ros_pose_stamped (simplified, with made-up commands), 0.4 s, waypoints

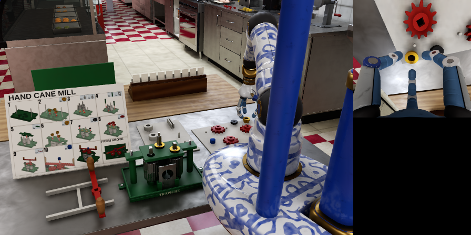R 504 -359 52, 0 0 -100, 85 52 -1, 46, tips 0 -30 147, 27 15 147, -27 16 147. Base. Camera -417 630 689, 75 -49 -44, -55 -83 -1
pose: {position: {x: 0.5042, y: -0.3592, z: 0.0524}, orientation: {x: -0.490, y: -0.872, z: 0.003, w: 0.000}}
gripper: {position: 0.0461}
thumb: {thumb_x: 0.0000, thumb_y: -0.0305, thumb_z: 0.1467}
index: {index_x: 0.0272, index_y: 0.0155, index_z: 0.1465}
middle: {middle_x: -0.0271, middle_y: 0.0158, middle_z: 0.1468}
base: {forward: 0.0000, left: 0.0000, turn_left: 0.000}

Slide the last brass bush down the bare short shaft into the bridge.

pose: {position: {x: 0.5065, y: -0.3616, z: 0.0401}, orientation: {x: -0.494, y: -0.870, z: 0.004, w: 0.003}}
gripper: {position: 0.0421}
thumb: {thumb_x: 0.0000, thumb_y: -0.0275, thumb_z: 0.1467}
index: {index_x: 0.0252, index_y: 0.0145, index_z: 0.1465}
middle: {middle_x: -0.0241, middle_y: 0.0138, middle_z: 0.1468}
base: {forward: -0.0005, left: -0.0004, turn_left: 0.000}
